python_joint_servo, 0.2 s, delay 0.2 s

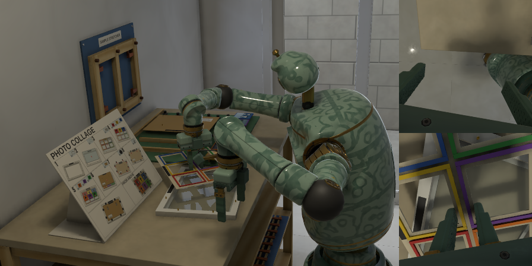R joints 116 19 -84 95 -123 121 104, 524 -45 71, 0 0 -100, -93 -36 0, 25. L joints 151 80 -105 124 -120 138 -30, 401 363 131, 1 -1 -100, -43 -90 0, 110. Torso joints 161. Base. Camera 384 1579 791, 7 -94 -35, -100 -5 -6
right.servo_j([2.031, 0.330, -1.466, 1.650, -2.146, 2.120, 1.808])
right.gripper.move(0.025)
left.servo_j([2.641, 1.389, -1.838, 2.165, -2.093, 2.402, -0.530])
left.gripper.move(0.110)
torso.move(0.161)
base.move(0.000, 0.000, 0.000)

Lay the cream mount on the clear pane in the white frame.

right.servo_j([1.939, 0.100, -1.402, 1.593, -2.263, 2.162, 2.432])
right.gripper.move(0.022)
left.servo_j([2.640, 1.388, -1.838, 2.165, -2.091, 2.400, -0.528])
